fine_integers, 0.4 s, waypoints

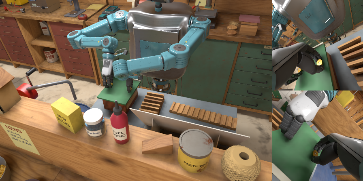R 436 -165 121, 0 1 -100, 100 9 0, 24, tips 13 27 125, 24 65 125, 6 66 125. L 439 -49 119, 0 0 -100, 94 33 0, 24, tips 15 -28 125, 24 -66 126, 7 -67 125. Base. Camera 1220 353 835, -69 -32 -64, -37 93 -6
43560,-16520,12072,-21221,-23157,-113,2364,1331,2679,12451,2404,6510,12524,599,6576,12488,43865,-4899,11934,18154,25632,84,2369,1530,-2788,12454,2387,-6625,12565,668,-6690,12463,0,0,0

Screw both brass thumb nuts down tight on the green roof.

43472,-16555,12013,-20604,-23707,-82,2691,1428,2597,12384,2399,6812,12517,602,6771,12482,43862,-4887,11938,17362,26179,95,2745,1521,-2521,12453,2389,-6822,12561,668,-6761,12557,1,-3,0
